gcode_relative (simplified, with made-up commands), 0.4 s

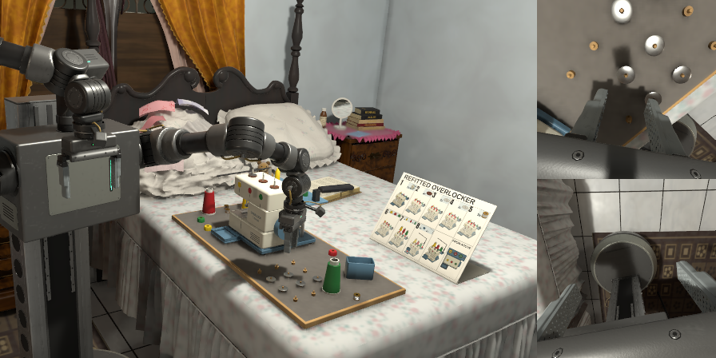R 371 -110 1119, 0 0 -100, 0 -100 0, 110. L 449 531 812, 0 -1 -100, 31 -95 1, 44. Base. Camera 1430 -672 1529, -64 70 -30, 72 69 7

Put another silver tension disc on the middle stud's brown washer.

T2 G91 G1 X0.4 Y-0.3 Z-36.5
